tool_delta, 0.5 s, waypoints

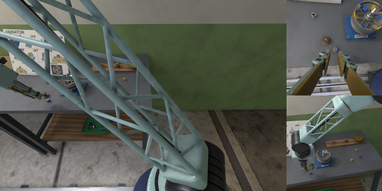R -583 514 475, 6 94 34, 98 0 -17, 25. Base. Camera 606, 0 74 68, 100 0 0

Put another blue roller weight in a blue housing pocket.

R497501510500500500500 B500500500
